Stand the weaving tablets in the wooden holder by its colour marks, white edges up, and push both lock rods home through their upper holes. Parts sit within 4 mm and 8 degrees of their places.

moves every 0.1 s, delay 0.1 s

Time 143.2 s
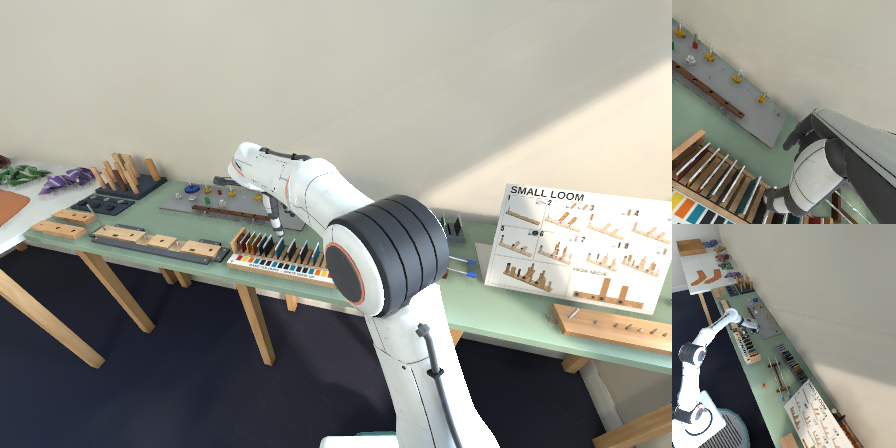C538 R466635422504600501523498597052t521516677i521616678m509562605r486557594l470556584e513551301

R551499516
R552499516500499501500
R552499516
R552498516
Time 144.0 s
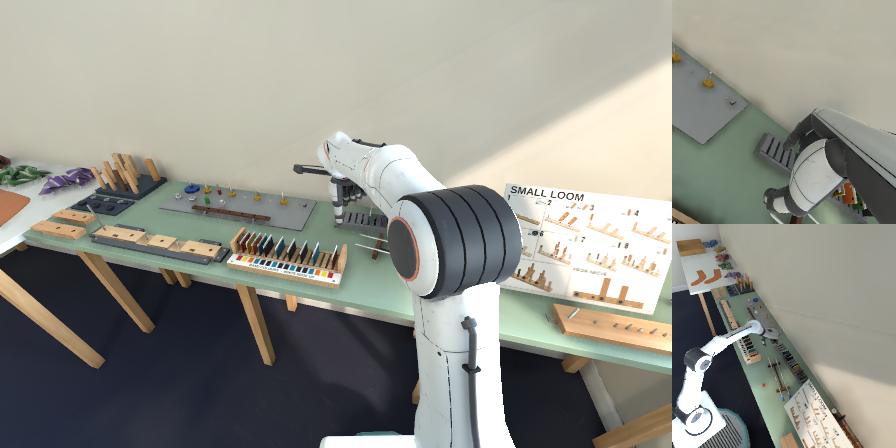C538 R510635437502600501522499598052t521516677i521616678m509562605r486557594l470556584e528549303

R551499516
R551499515501499501500
R552498516
R550499516
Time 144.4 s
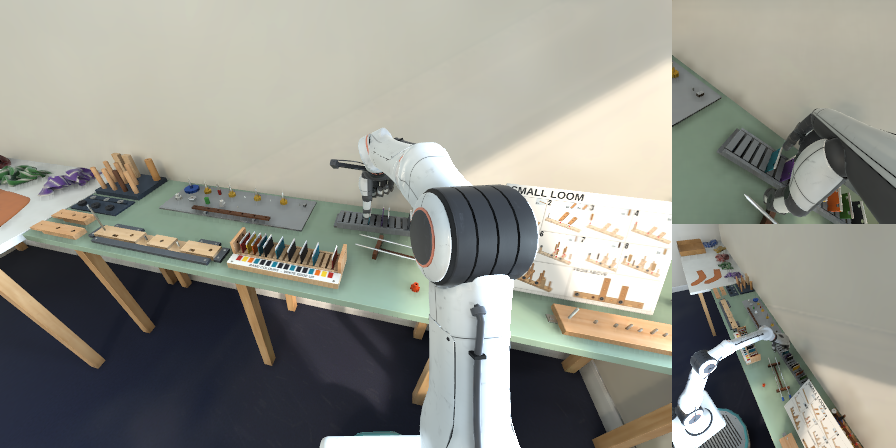C538 R533634444500600501520499598052t521516677i521616678m509562605r486557594l470556584e535551308

R543504513501500500500
R536509510
R523514507501500500500
R510517503
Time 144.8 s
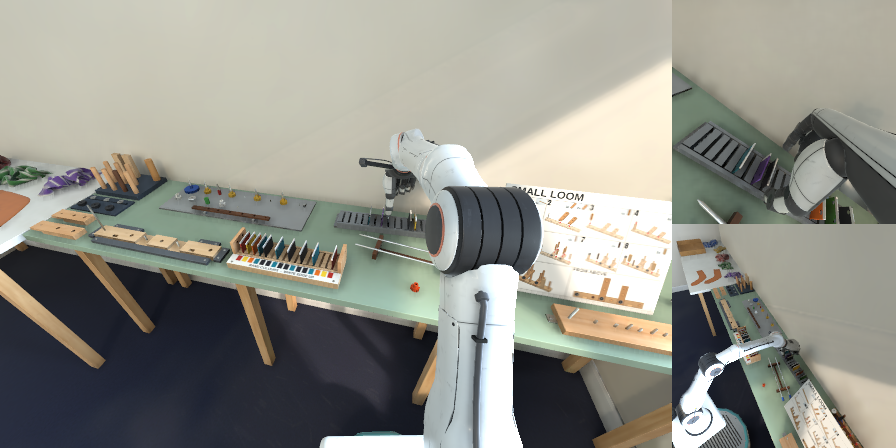C538 R548639449499600501520499598052t521516677i521616678m509562605r486557594l470556584e540555313

R502511500
R500503499
hold
hold
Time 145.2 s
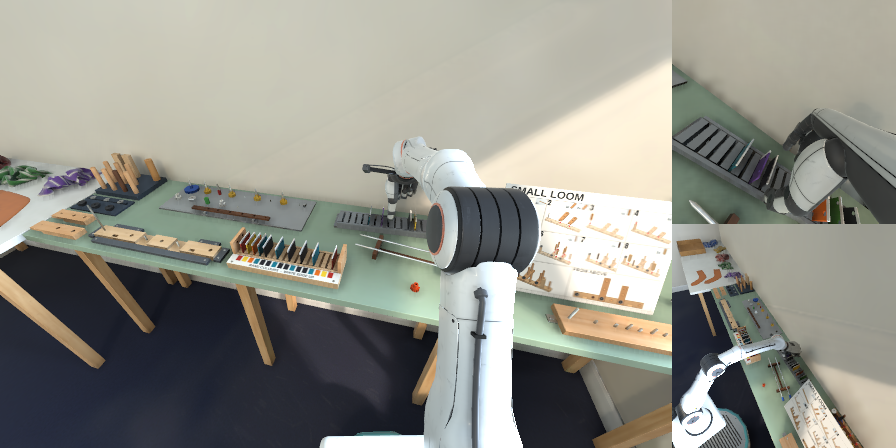C538 R549642449500600502520498598052t521516677i521616678m509562605r486557594l470556584e541555313

hold
hold
hold
R499499499
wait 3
R499502499t500505500i500495500
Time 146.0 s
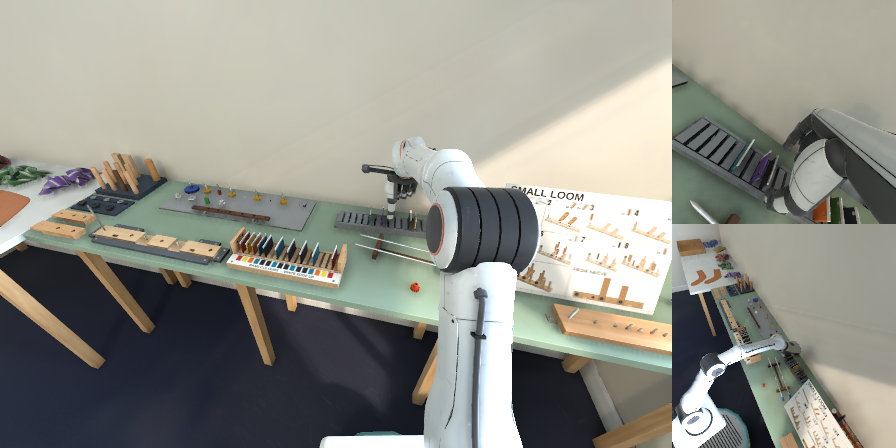C538 R548642449500600502520498598052t521516677i521616678m509562605r486557594l470556584e540555313

R498506500
R498509500t500505500
R499509499t500504500i500494500
R500508499t500504500
